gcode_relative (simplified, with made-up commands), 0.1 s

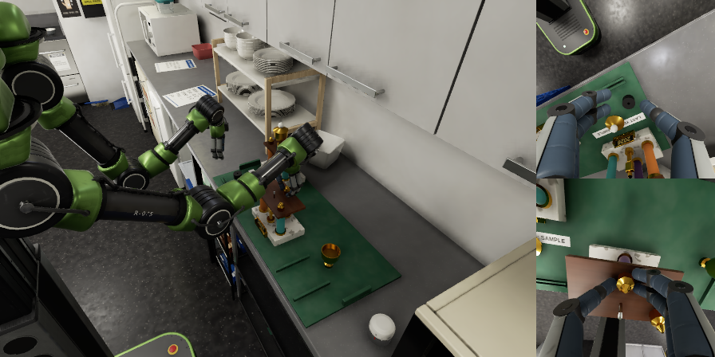R 676 0 1158, 1 -2 -100, 25 -97 2, 21, tips 0 -21 145, 12 17 147, -12 17 147. L 567 342 1142, 0 0 -100, 55 84 0, 39, tips 0 28 145, 12 -28 147, -12 -28 146. Base. Camera 240 -701 1856, 36 70 -62, 89 -46 -1

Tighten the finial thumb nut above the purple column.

T1 G91 G1 X0.0 Y0.0 Z0.0 A0.0 B0.4 C2.4 S18.7
T2 G91 G1 X0.0 Y0.0 Z0.0 A0.0 B0.0 C0.0 S39.0
